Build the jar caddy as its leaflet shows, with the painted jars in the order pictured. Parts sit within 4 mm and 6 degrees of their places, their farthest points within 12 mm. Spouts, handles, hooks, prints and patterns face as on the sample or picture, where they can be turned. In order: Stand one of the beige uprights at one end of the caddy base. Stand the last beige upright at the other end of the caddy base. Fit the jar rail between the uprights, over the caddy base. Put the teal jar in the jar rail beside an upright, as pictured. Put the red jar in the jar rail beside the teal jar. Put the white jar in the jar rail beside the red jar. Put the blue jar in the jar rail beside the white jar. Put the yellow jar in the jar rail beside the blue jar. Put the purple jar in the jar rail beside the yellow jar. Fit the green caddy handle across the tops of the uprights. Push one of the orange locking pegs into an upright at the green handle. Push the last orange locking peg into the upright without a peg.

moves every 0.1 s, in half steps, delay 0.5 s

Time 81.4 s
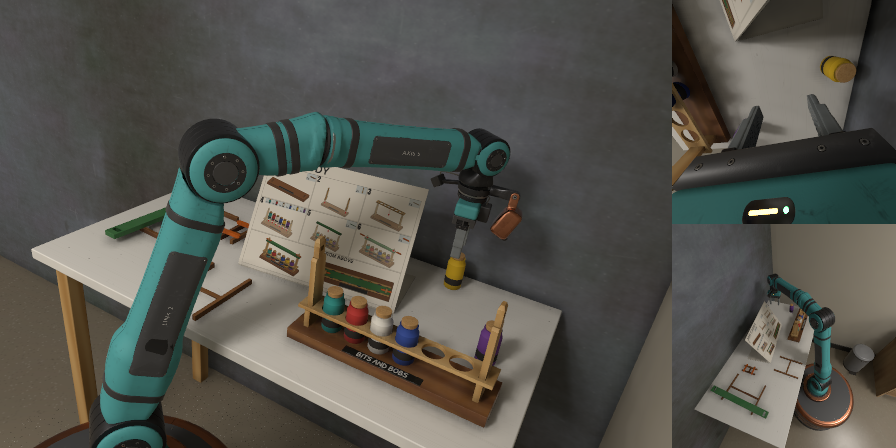C526 R584639517497600501539501592063

R500524510
hold
hold
hold
R498496500
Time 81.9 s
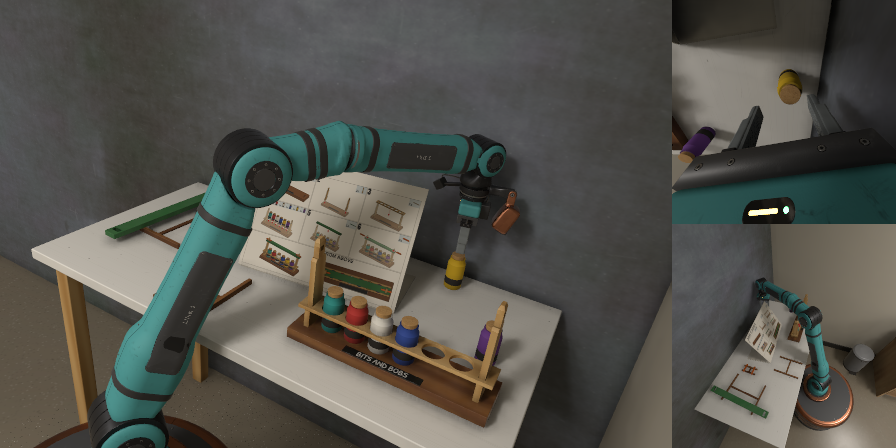C526 R592650538500600500532500595063

R498500500
R498514501
R496532501
R496546501
R498552500
R498546500
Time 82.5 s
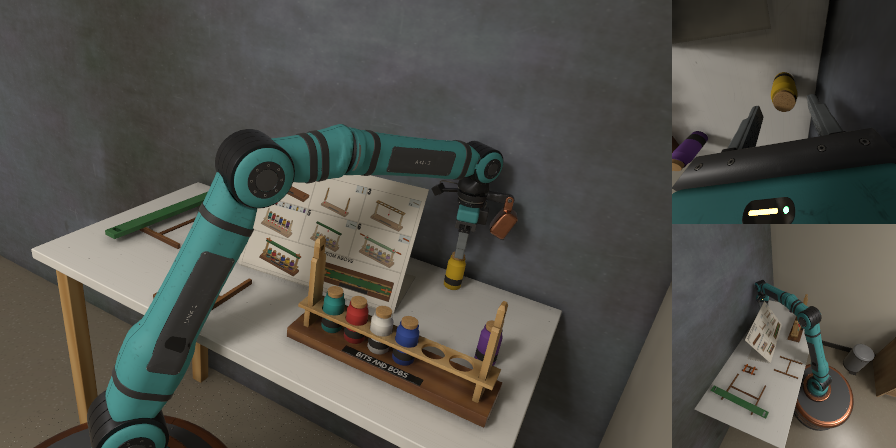C526 R593654540501600500531500595063

R498536500
R496520499
hold
hold
R498496500500502500460
